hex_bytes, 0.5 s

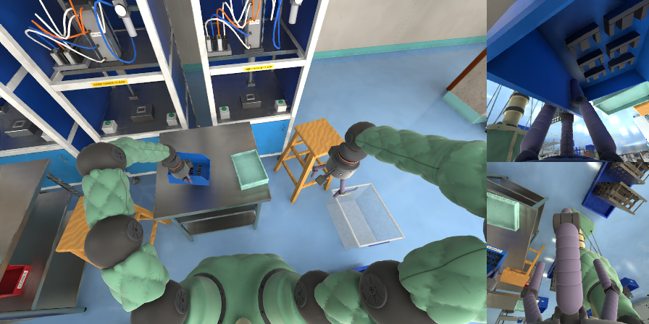R 306 627 341, 0 100 0, 93 0 -37, 102. L -283 903 502, 18 98 2, -4 -1 100, 9. Camera 1048, 0 83 56, 100 0 0

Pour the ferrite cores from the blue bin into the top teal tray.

80580780380080080000145AA366EB7F4B07B74FFF
